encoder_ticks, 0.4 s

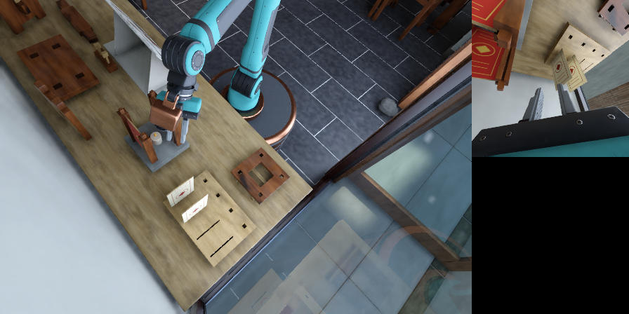R joints -40 -8 103 15 52 -27, 522 445 248, 28 50 -82, -88 48 -1, 28. Camera 561 812 919, -25 -35 -90, -93 34 12
1593,1961,3216,2217,2642,1738,28

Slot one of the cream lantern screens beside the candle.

1484,1996,3201,1952,2596,2190,28
